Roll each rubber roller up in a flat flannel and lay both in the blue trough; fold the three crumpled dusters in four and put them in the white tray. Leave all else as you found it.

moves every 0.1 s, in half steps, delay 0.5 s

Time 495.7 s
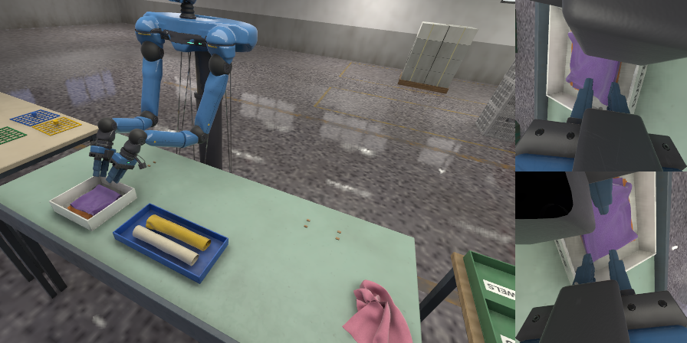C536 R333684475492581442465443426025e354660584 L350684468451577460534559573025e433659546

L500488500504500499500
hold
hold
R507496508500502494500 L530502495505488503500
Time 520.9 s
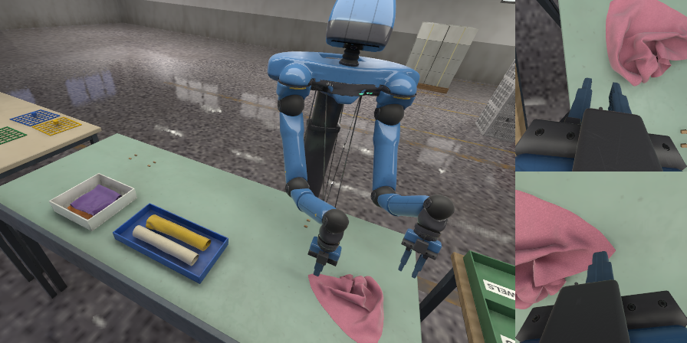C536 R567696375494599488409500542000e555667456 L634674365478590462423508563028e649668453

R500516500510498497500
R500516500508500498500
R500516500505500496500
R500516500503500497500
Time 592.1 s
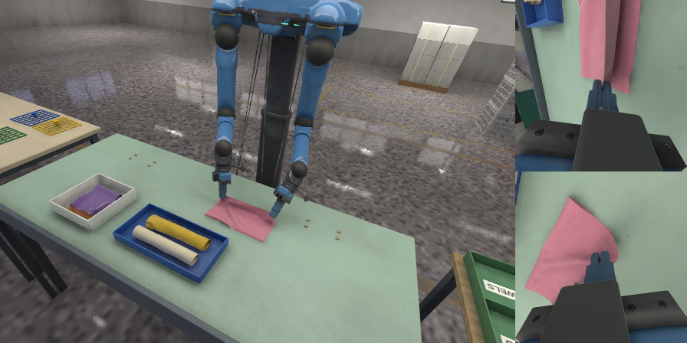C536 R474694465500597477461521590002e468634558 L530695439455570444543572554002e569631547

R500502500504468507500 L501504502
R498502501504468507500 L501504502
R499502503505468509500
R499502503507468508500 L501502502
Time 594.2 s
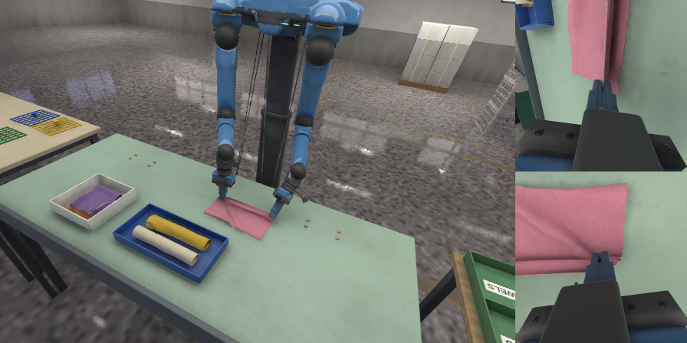C536 R474698467496599489404499530002e468633553 L530700442455570444543572555002e569631549

R496512489 L499502485
R498510488 L499500485
R499506490 L500500487
R498506494 L502502493
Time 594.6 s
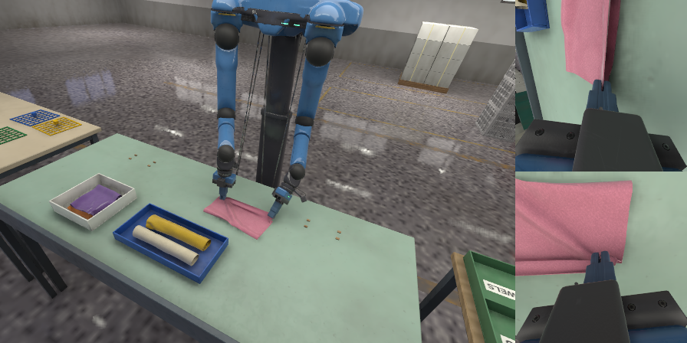C536 R474701469495599489404499529002e468633555 L530702445455570444543572554002e570630550

hold
hold
hold
R497502503501500502510 L502498499500500500510
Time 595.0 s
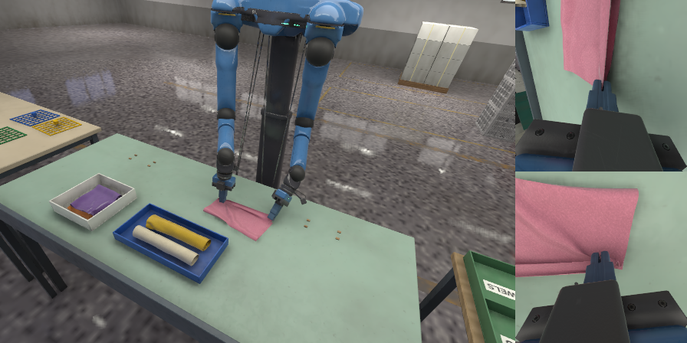C536 R474703467495599489404499529002e469633552 L529703442455570444543572554002e569631548

R497500505501500502515 L502496499500500500515
R496500508
R496500508500500500522 L503498501497500499516
R497498505 L501498504
R497498505500500500507
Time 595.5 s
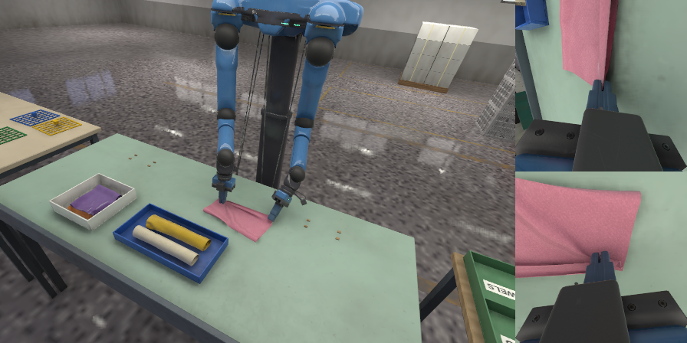C536 R474703466495599489404499529002e469632551 L529703442455570444543572555002e569631547

R496498508 L501498502
R496500508500500500503
R497500505 L501498502
R497498505 L501498504
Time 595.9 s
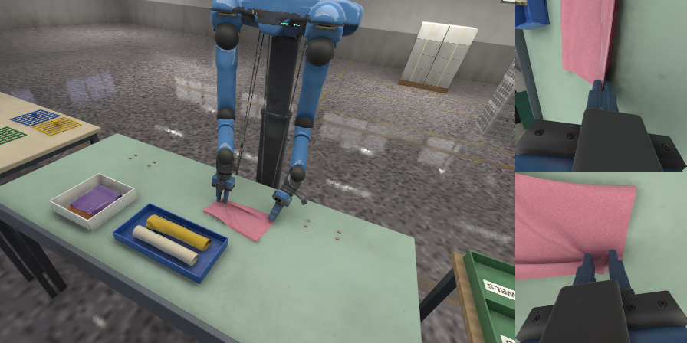C536 R473703467495599489404498529024e469633552 L530703442455569444543572554002e569631547

R497496505 L503498510
R499492503 L506496513
R501488502 L508496518
R501486502 L511496522
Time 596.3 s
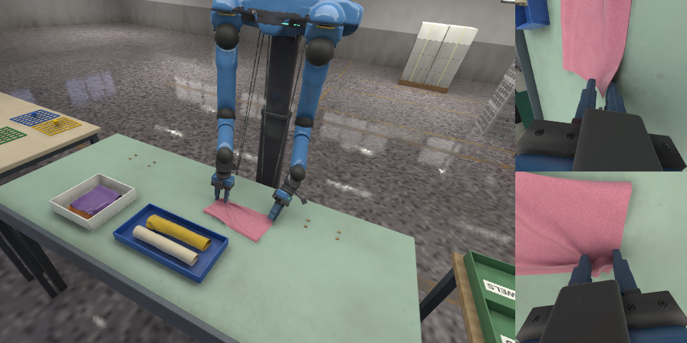C536 R472703468495599489404498529034e468633553 L530702442455569444544572554018e569631548

R501482502 L512494523
R501478502 L509488520500500500503
R502468499 L508480518504500499500
R502458499 L507466515505500496507
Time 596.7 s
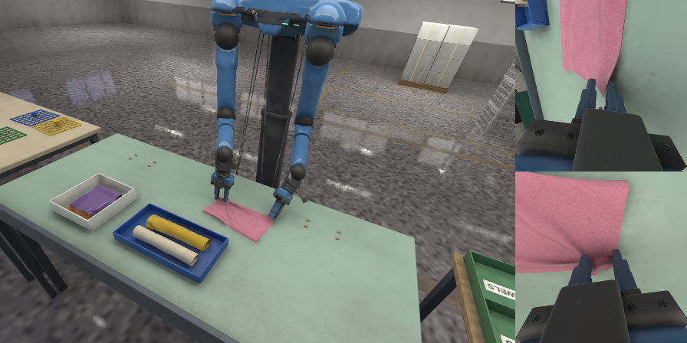C536 R472702469495599489404498529034e468633554 L531702444455569444544572554018e569630550

R501450497 L506456511506500494500
R503448497 L502452508508500493511
R507452496501496502500 L499452504511496496500
R506458494501490502503 L496456499515490499505
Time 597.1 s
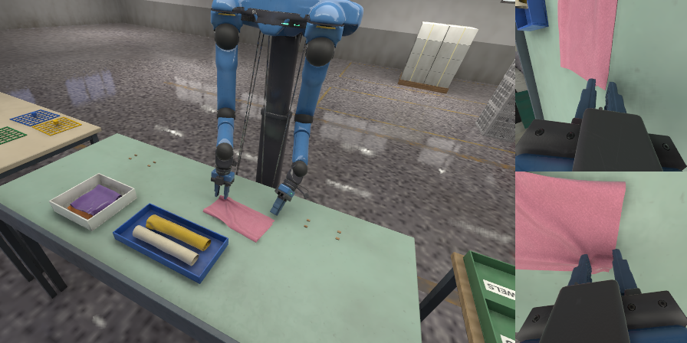C536 R472697470495599489404498529034e468633555 L533700449455570444544572554018e569629555

R507460489501484502500 L492458494518484503500
R508460485503480501505 L489458493520478504504
R507464483503476503500 L487460494521474506500
R507466483501476504500 L487462494519472506500
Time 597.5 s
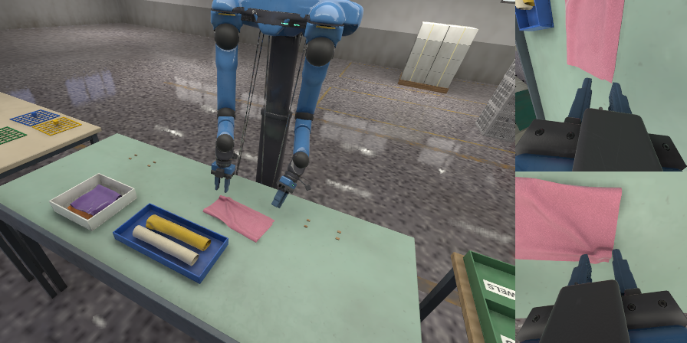C536 R473686469495599489404498529034e468633555 L534690452458575448546566559029e570627559

R506472487501478502500 L489468493516476505500
R505478490501482502500 L490476495514482504500
R503488495 L495486497507490502500
L498494501503496501503
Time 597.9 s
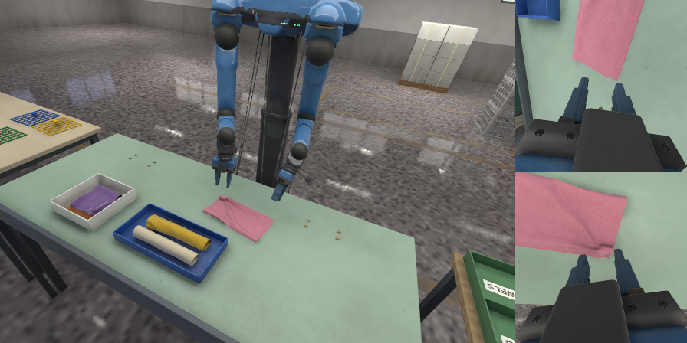C536 R474678467495599489402497518039e469633552 L533682451463580453538559571038e572628556

R500500500
L500500500
hold
hold
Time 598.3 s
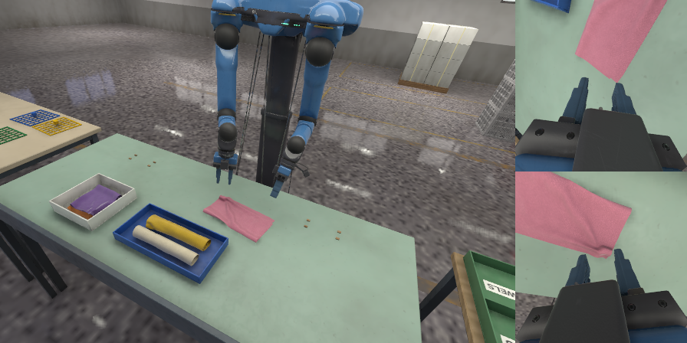C536 R476672464495599489400495500039e469632548 L530674449468585457521550584038e574630551

hold
R499498496502490499503 L496498501503498501500
R500496494504480501500 L494496502503494501500
R499496492504478501500 L492496501505490503500
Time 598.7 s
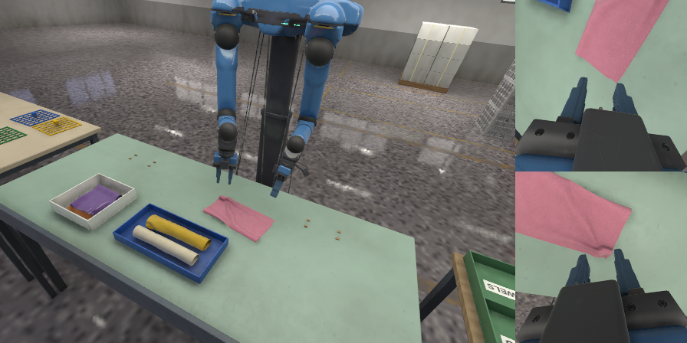C536 R476672464494599489400495501039e470632547 L530674449468585458520550584041e574630550

R501496489503476501505 L490496501506488504503
R500494487503474501500 L490494501506488504500
R499492490504472501500 L492494502505488503505
R499494490504472501500 L492494502505488503500
R498494488504470501503 L490494503506488504506
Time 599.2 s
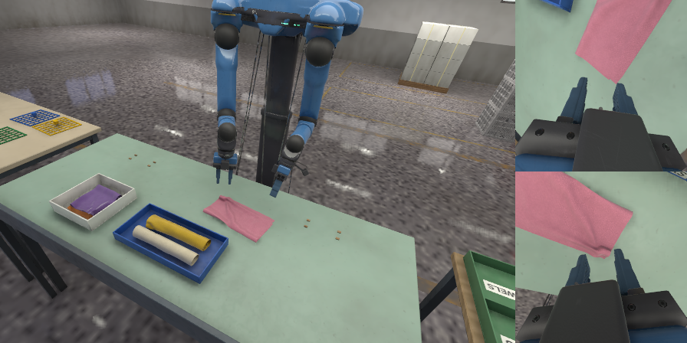C536 R476671463495599490400494493039e470631546 L529674450469585458518549585041e574630550

R499492485504468501500 L488494502508488504500
R500492487504468501500 L488494502508486504500
R500494487504466501500 L488494502508484504500
R499494485504466501504 L489494504506484504504
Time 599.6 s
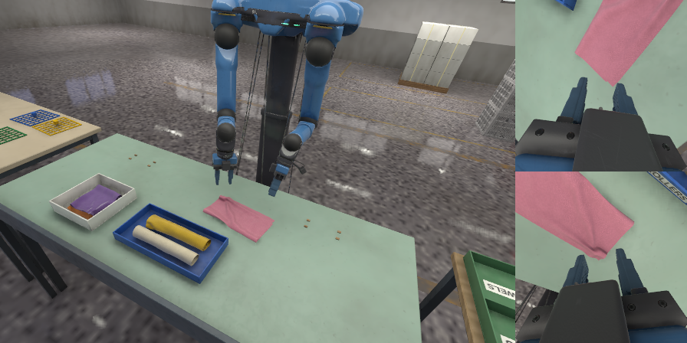C536 R476670460497600492405494471044e470630542 L527672450471586459507545589046e575630548

R499492485504466499500 L489494504506486504500
R499492485504466499500 L489494504508486504500
R500494487504464501500 L488492502508484504500
R499492485504464499504 L488492502506484504504
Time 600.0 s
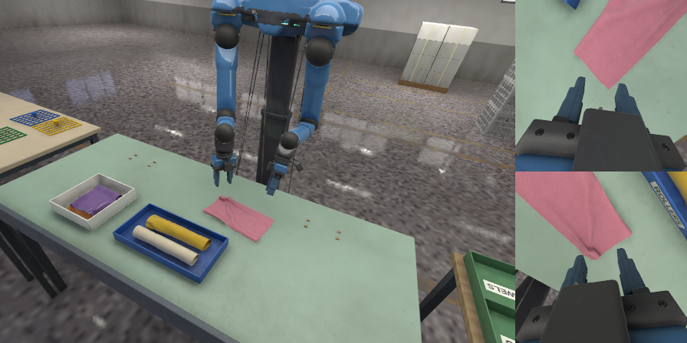C536 R475668457498600495415495448047e470629538 L525671450472587460496540591047e575631546

R499492485504464499500 L486494502506484504500
R500494487504464499500 L486494502508484504500
R502494487503464497500 L488492502508484504500
R502494487503466497503 L488492502508484504503
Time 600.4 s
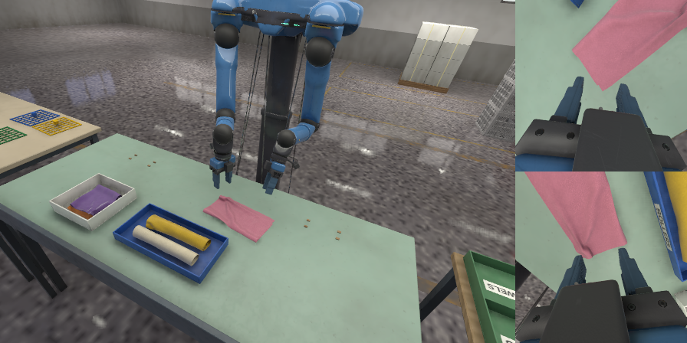C536 R475667454499600498432498427051e470627533 L522670451474589461484535592051e575632543

R502492487504466499500 L486494502506486504500
R503494489504466499500 L486494502506486504500
R503494489501468497500 L486494502506484504500
R503496491501468497504 L487494504507484502504
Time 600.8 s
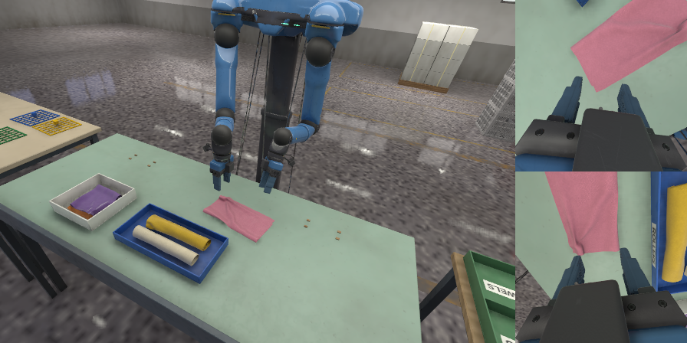C536 R475666451500600501455501411055e470625529 L519668451476590463471530591055e575632540

R505496488503468497500 L487494504507486502500
R506496487503466497500 L484494501506484504500
R507496489501466496500 L484494501506484504500
R509496489501466496504 L484494503507484502504
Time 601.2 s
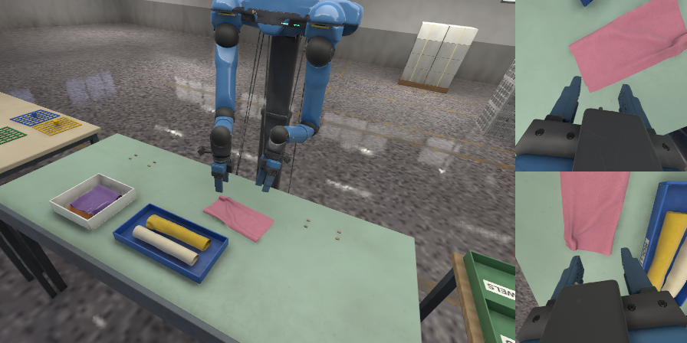C536 R476664448501600504480504402058e470623524 L516667452477591464460525588058e574633537

R509496489503464495500 L482494504507482502500
R510496486503462495500 L480494502508482504500
R510496486501464496500 L480494502508482504500
R513496487501464496504 L480494502507482502504
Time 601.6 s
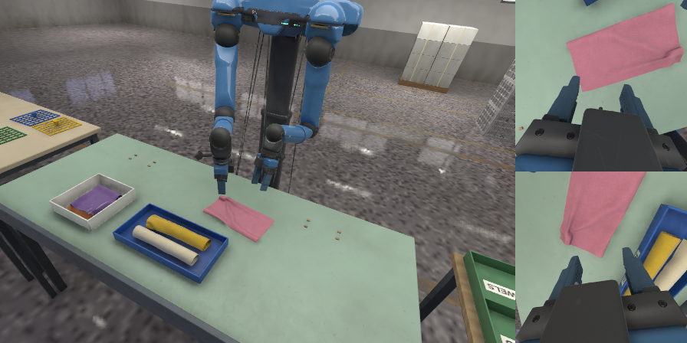C536 R477664445503600506506506400062e470620520 L513666452479592466449519583062e573633534

R513496487501464496500 L480494502505482503500
R513498487501464496500 L480494502505484503500
R513496487501466496500 L480494502507484502500
R511496488501468496504 L480492502507484502504
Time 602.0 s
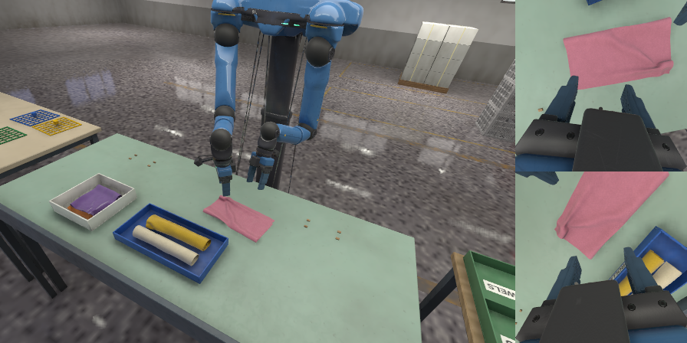C536 R479663442504600509534507406066e471618516 L509665453482593468437514577066e570634529

R511498488501470496500 L482494502505484503500
R511498488501472496500 L484496501505486503500
R510496491501474496500 L486496502504486501500
R508496493501476496500 L486494502503488501500
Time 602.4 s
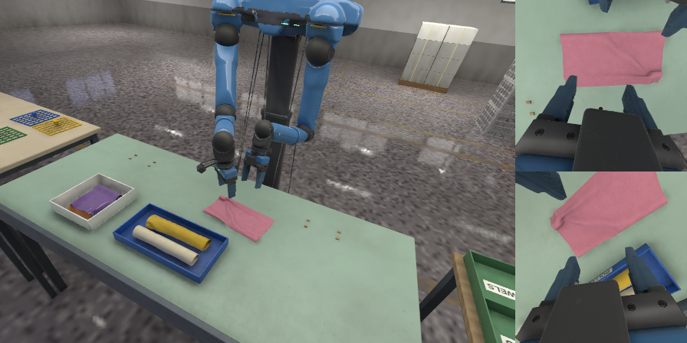C536 R482663440505599511556506417070e472615513 L505664453484594470428510569070e567634525

R506498494501480496500 L488496502503490501500
R506498494499484496503 L490498501503492501503
R503498497499492498500
hold
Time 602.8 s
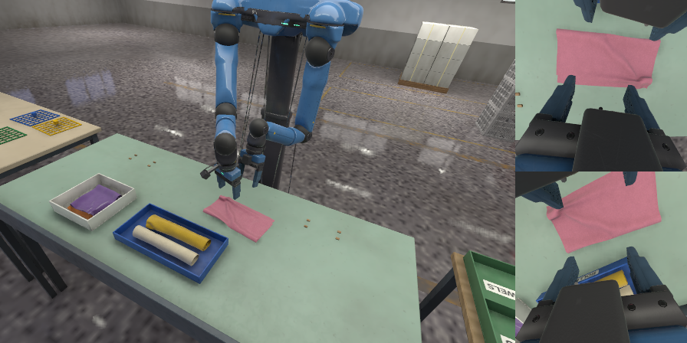C536 R484662437506599513576504435074e473612509 L500662454486595473419506559074e563634522

R500500500500500500500
hold
hold
hold
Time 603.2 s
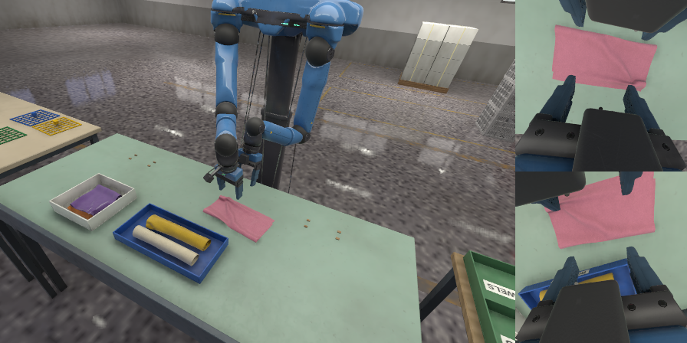C536 R486662436506599514584502446074e473610507 L498662454488596473415504553074e561634520

R500502500 L500502500
R500512500e500514500 L500512500e499514498
R500526500e500530500 L501526502e497530499
R500540500e500540500 L500538500e499540498
R500548500e500542500 L500548500e501540502
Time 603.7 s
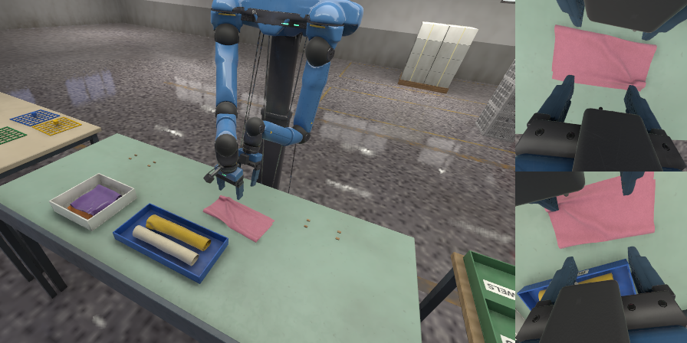C536 R486662435507599514584502446077e474609506 L498662454488596473415504553077e561634520

R500550500e501542502 L500552500e503540501
R501544502e500540500 L500544500e500540500
R501538502e500540500 L500538500e499540498
R500538500e500540500 L500538500e499540498
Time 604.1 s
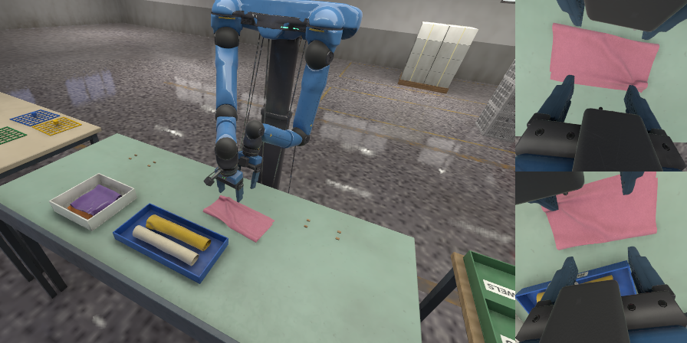C536 R486666435507599514584502446077e474613506 L498666454488596473415504553077e561637520

R500542500e500540500 L500540500e500540500
R500540500e500540500 L500538500e500540500
R500538500e500540500 L501538502e499540498
R500538500e500540500 L499538503e499540498
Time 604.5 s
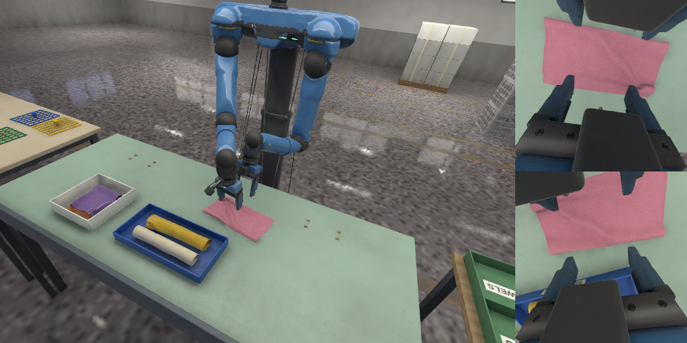C536 R486677435507599514584502446077e474622506 L498677454488596473415504553077e561646520

R500538500e500540500 L500540500e499540498
R501532502e500540500 L500534500e497540497
R500522500e500536500 L500522500e494534496
hold
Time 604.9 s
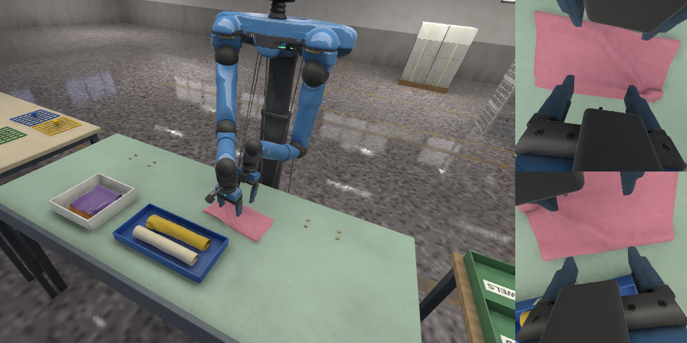C536 R486686435507599514584502446077e474631506 L498686454488596473415504553077e561655520

R500500500
hold
hold
hold
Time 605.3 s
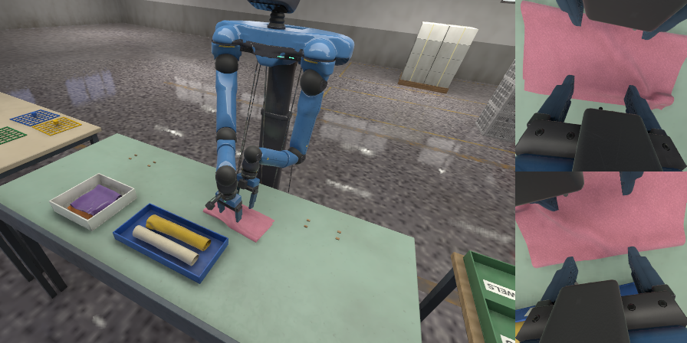C536 R486694435507599514584502446077e474640506 L498694454488596473415504553077e561664520

R501518502 L500518500502500499500
R504534505502500499500 L500534500504498499500
R504538507 L501538497
R503534503502500499500 L501536497502500499500
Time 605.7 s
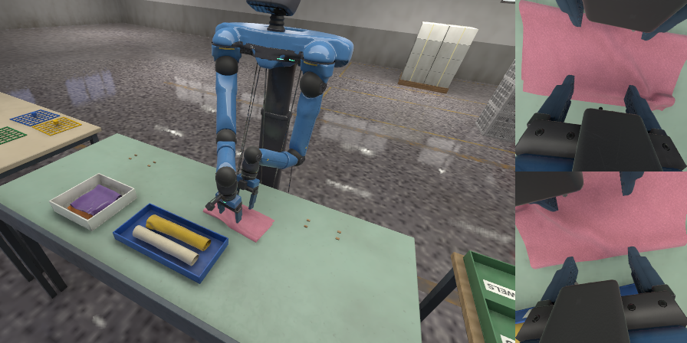C536 R486694435507599514584502446077e474642506 L498694454488596473415504553077e560667520

R503528501 L500528500
R500518500 L500518500
R500514500500500500497 L501512502
R501512502 L501510502
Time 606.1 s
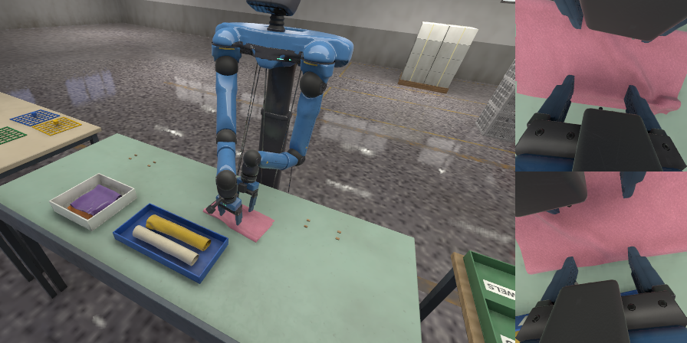C536 R486698436507599515584502446077e474642507 L498698454488596475415504553077e561667520

R501510502 L500510500
R500508500 L500512500
R498510501
hold
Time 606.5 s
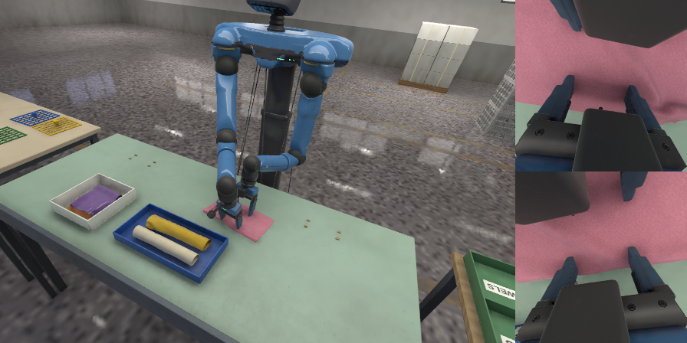C536 R487705436507598516584503447077e474642506 L498704454489596475415503553077e562667521

L502512499
R499508503503500501503
hold
hold
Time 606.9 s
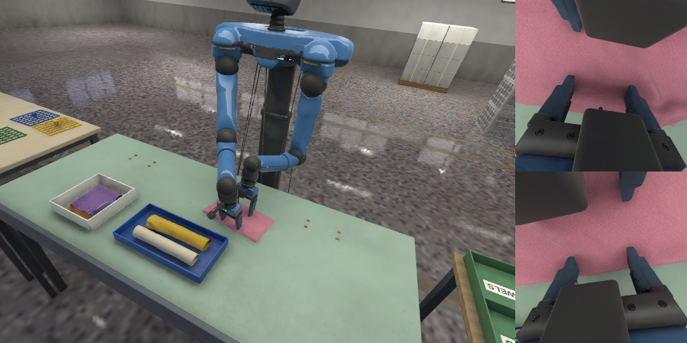C536 R487705436507599515584502446074e474642506 L498705454487596475415502553076e562667521

R501508502503500501490 L503510501499500496490
R501508504503500501490 L503510503499500496490
R502508506503500501490 L503510503501500496490
R500508506503500501490 L504510505
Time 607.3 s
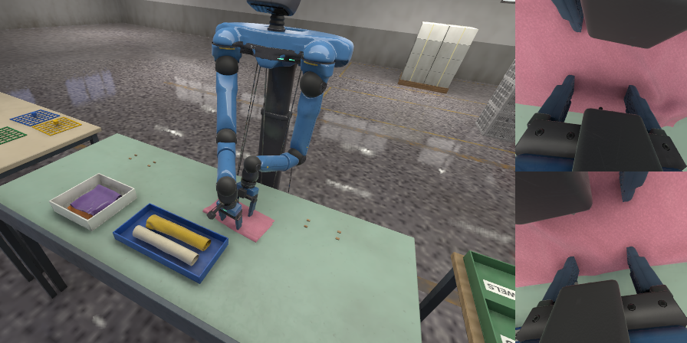C536 R487705436508599515585502447074e474642506 L498705454487596476415502553076e562667521

R500508506503500501490 L504510505499500496490
R498506507503500501490 L506510504499500496490
R501506508503500501490 L506510504501500496490
R500506506503500501490 L506510504501502496490
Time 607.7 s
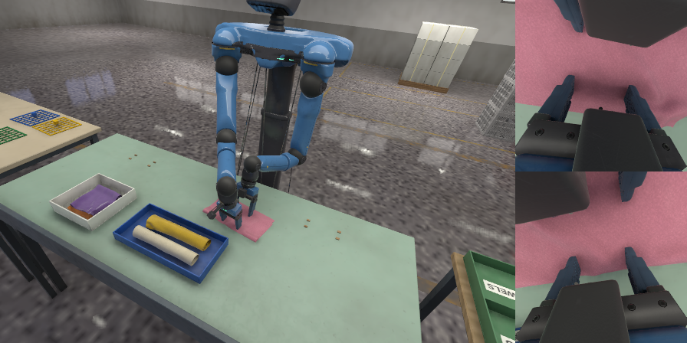C536 R487706436508599515585501447067e474642507 L498705454487596475415502553076e562667521

R500506506503500501490 L505510503499502496490
R500506506503500501490 L506510504499500498490
R502506506503500501490 L506510504501500497490
R502506506503500501490 L506508504
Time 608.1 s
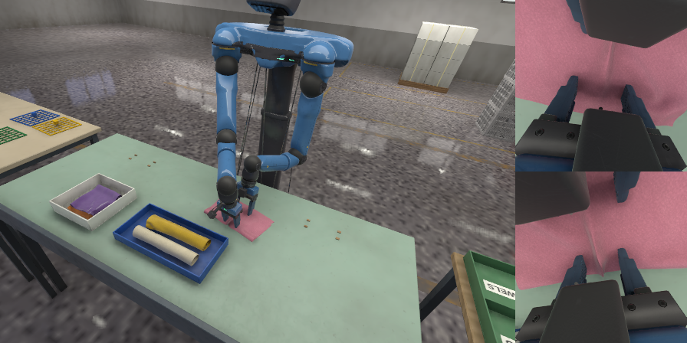C536 R487706437508599515585501447049e474643508 L498705455487596475415502552066e563667522

R500506506503500501490 L503508503499500496490
R500506506502500499490 L503508503499500496490
R500506506502500499491 L503508503501500496490
R499506504503500501495
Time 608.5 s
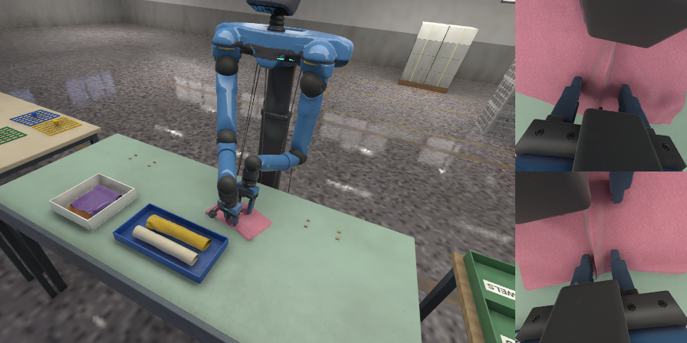C536 R487706438508599515585501447030e474644508 L498705455487596475415502553056e563667522

L504508501499500498490
L504508501499502498490
L504508499499502498490
L502508499501500497490
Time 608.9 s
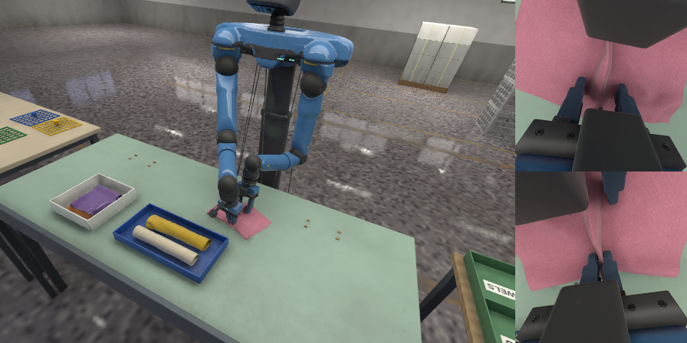C536 R488706439508599515585502447008e474644509 L499705456488596475415503552043e564667523

R501506502500500500490 L502508499501500497491
L502508499499500498491
hold
R500504500502500499500
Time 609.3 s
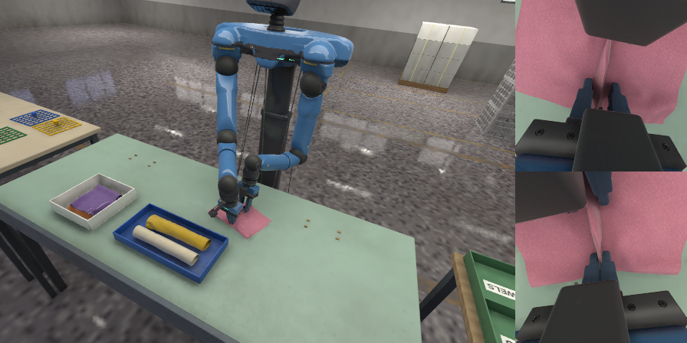C536 R488706439507599516585502447006e474644509 L499705456488596475415503553020e564667523

R500504500502500499510 L502508499502500499503
R500506500502500499506 L501508497
R499506498502500499516 L501508496499500498514
R499506496 L501508496
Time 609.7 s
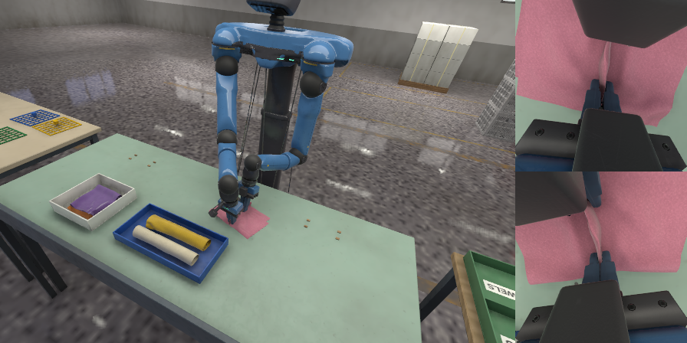C536 R488706439507599515584502447006e474644509 L499705456488596475415503553008e564667523

R499506496500500500521 L500508494500500500525
R497506497 L498508494
R497506497500500500532 L499508496499500498511
R497506497 L498508494499500498500
